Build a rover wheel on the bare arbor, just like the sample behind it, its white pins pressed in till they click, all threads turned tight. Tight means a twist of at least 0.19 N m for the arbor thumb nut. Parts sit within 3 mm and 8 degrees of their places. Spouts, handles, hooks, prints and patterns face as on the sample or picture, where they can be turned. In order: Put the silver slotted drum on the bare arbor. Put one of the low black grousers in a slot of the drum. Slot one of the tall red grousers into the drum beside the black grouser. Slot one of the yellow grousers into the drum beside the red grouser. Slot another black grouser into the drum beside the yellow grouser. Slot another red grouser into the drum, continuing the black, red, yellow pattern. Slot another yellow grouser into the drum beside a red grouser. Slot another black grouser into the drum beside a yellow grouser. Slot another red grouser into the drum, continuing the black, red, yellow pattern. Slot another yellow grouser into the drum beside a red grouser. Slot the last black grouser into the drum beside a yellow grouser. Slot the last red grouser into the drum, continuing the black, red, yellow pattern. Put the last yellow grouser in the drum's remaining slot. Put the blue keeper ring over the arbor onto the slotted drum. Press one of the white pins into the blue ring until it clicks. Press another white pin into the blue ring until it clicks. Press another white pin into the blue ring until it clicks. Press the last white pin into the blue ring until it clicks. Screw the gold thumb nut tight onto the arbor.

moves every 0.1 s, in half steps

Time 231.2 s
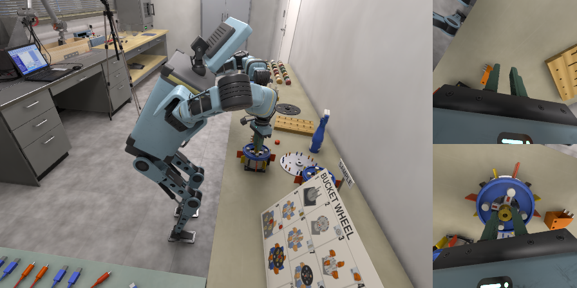C535 R553651462499600500475500597027e515563404 L562646533499600500591500541021e544588609

R508502503498604498500e504504501
R508500501496604497500e502498502
R508500501496604497500e504500503
R506500499496602499500e503498505
R506500499496602499500e502490511
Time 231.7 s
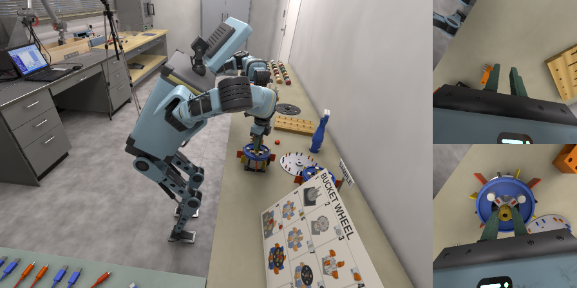C535 R553651462500600501566499575027e515564403 L562646534499600500591500541021e544588609

R506500499496604499500e503496507
R506500499496604499500
R504500499498596502500e501496506
R504500499498580502500e506518489
R502500498498554502500e509526483
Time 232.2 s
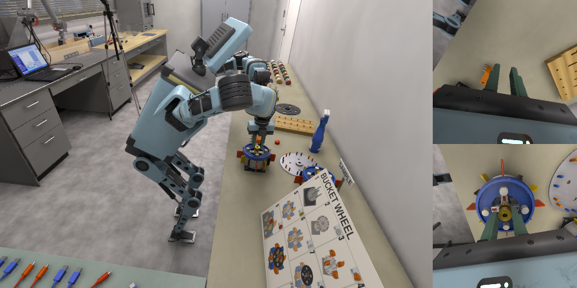C535 R553651462500600500600500497027e515564404 L562646534499600500591501541021e544589609

hold
R502500498500506500500
hold
hold
R502500498500500500510
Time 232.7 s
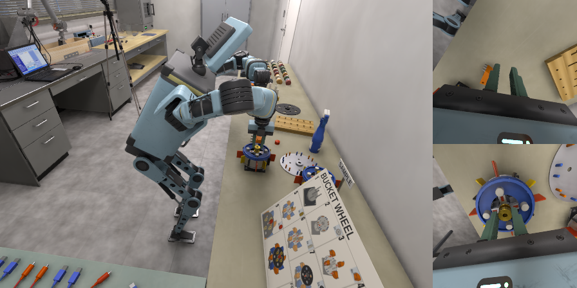C535 R553651462500600500599500485027e516566403 L562646534499600500591501541021e544588609

hold
hold
hold
R498500500500484502500
R496502499500456502500
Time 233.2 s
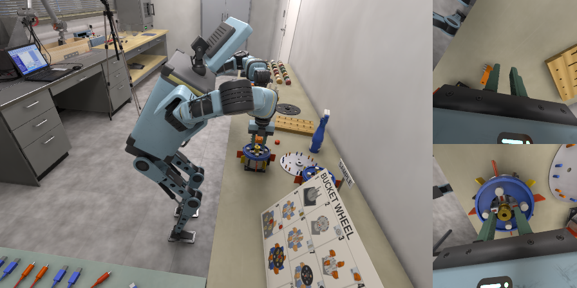C535 R554651462500600500599500490037e516566402 L562646534499600500591501541021e544588609

R496502501500426500500
R498500502502402500500e503524484
R500500500502390500500
R500500500502386500500
R500500500502386500500
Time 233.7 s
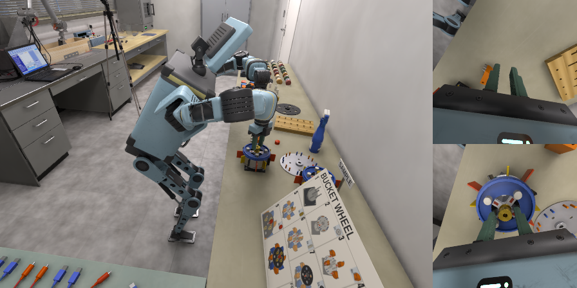C535 R553651462500600500571500571037e517571399 L562646533499600500591501541021e544588609

R500500500500384500500e506524489
R502500500500384500500
R500502500502384500500
R500500502502386500500
R500500502502386500500e503520492
